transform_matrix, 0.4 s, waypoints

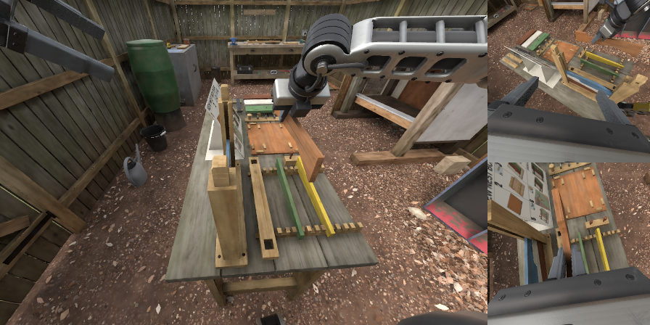R 511 -215 314, 57 -8 -82, -13 -99 0, 11. L 460 141 484, 43 -66 -62, -90 -28 -33, 110. Base. Head -11 41. Camera 123 -17 517, 74 -15 -66, -20 -98 0
right matrix: 0.809 -0.132 0.572 0.511 -0.107 -0.991 -0.076 -0.215 0.577 0.000 -0.816 0.314; gripper: 0.011
left matrix: -0.048 -0.900 0.433 0.460 -0.698 -0.280 -0.659 0.141 0.714 -0.333 -0.615 0.484; gripper: 0.110
base: 0.000 0.000 0.000
head: -0.200 0.721

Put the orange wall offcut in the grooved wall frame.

right matrix: 0.805 -0.123 0.580 0.526 -0.099 -0.992 -0.072 -0.094 0.585 0.000 -0.811 0.406; gripper: 0.000
left matrix: -0.048 -0.901 0.432 0.460 -0.698 -0.279 -0.660 0.141 0.715 -0.333 -0.615 0.484
base: 0.000 0.000 -0.001
